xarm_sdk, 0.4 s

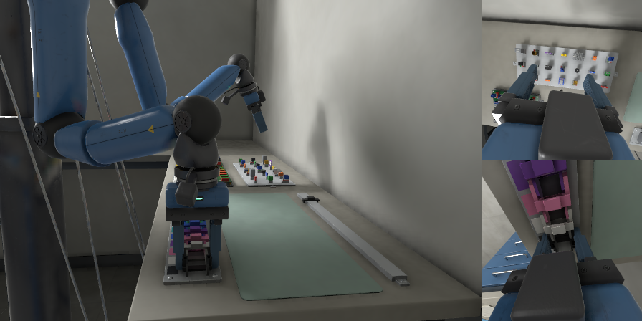R 324 -360 18, 0 0 -100, 99 11 0, 46. L 492 390 181, 39 16 -91, 3 -99 -16, 94. Base. Camera 368 -916 278, 4 98 -17, 100 -4 2
right.set_servo_cartesian([323.6, -359.6, 18.1, -179.9, 0.1, 96.1])
right.set_gripper_position(412)
left.set_servo_cartesian([492.4, 390.2, 181.1, -169.7, -22.7, -2.1])
left.set_gripper_position(850)
base.move(0.0, 0.0, 0.0)

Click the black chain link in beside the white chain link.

right.set_servo_cartesian([323.0, -359.7, 20.1, -180.0, 0.1, 96.5])
right.set_gripper_position(322)
left.set_servo_cartesian([491.8, 390.7, 181.9, -169.7, -22.8, -2.1])
base.move(0.2, 0.1, 0.0)
